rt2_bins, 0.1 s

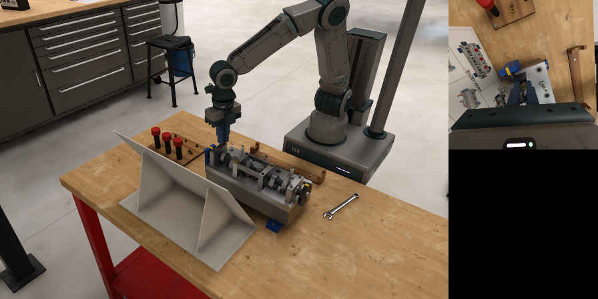R 486 -183 174, 0 0 -100, -97 24 0, 12. Base. Camera 1190 402 783, -63 -52 -58, -64 77 0

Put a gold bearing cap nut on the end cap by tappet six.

0 128 128 128 128 128 84 254 128 128 128
